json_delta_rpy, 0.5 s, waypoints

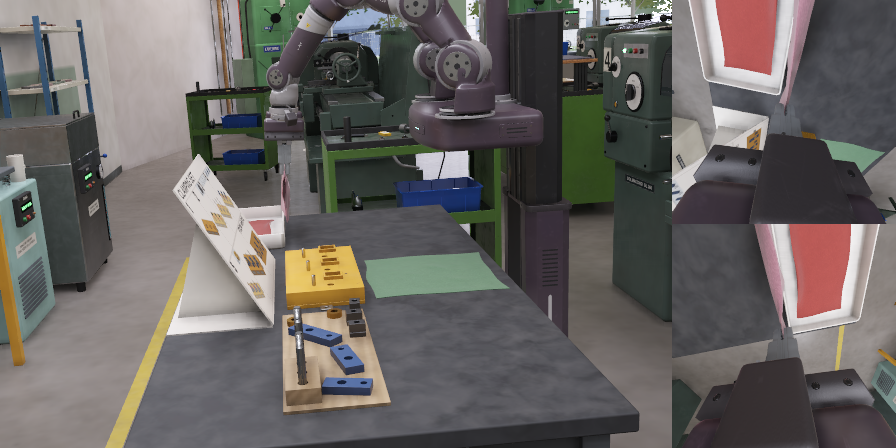R 477 -205 191, 7 0 -100, 100 4 7, 2. L 472 -4 192, 6 0 -100, -100 -3 -6, 2. Base. Camera 402 1866 506, -2 -97 -24, -100 4 -6

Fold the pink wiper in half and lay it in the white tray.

{"right": {"position": {"x": 66.7, "y": -11.3, "z": -1.4}, "rotation": {"roll": 0.1, "pitch": -8.4, "yaw": 0.0}, "grip": 0.00}, "left": {"position": {"x": 66.5, "y": -12.8, "z": -2.2}, "rotation": {"roll": 0.4, "pitch": -8.7, "yaw": -0.1}, "grip": 0.00}, "base": {"forward": -0.1, "left": 0.0, "turn_left": 0.0}}
